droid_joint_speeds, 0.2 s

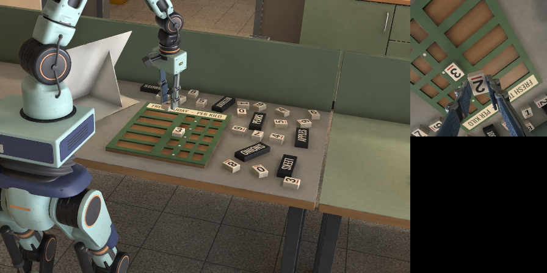R joints 37 23 2 121 10 30 -21, 403 -225 117, 15 2 -99, 38 92 8, 31. Torso joints 384. Base. Camera -1235 -748 850, 87 21 -45, 26 -96 6

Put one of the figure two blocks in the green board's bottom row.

[0.77, 0.02, 0.19, 0.16, 0.07, 0.03, -1.21, 1.00, 0.000, 0.000, 0.000, 0.00]
